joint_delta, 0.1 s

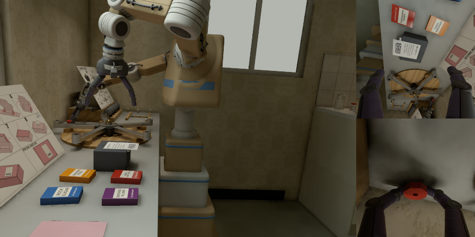R joints 76 5 -138 13 -19 34 25, 654 -250 796, 45 22 -87, -44 90 0, 37, tips 0 -27 145, 0 26 145. L joints 158 80 -137 124 -84 28 -30, 290 393 1018, 9 -30 -95, 96 28 0, 126, tips 0 75 146, 0 -74 147. Torso joints 494. Base. Camera 131 1176 1125, -8 -98 -19, -100 7 6

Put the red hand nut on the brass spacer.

R536524676527349453284485t500534485i500454475 L499501499500501499500500 B500500500
